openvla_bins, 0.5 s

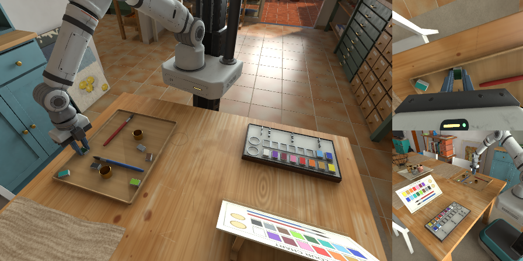R -407 67 715, -1 72 69, 49 -60 63, 20. Camera 574, 1 -72 -70

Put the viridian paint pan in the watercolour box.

132 115 115 129 130 131 40
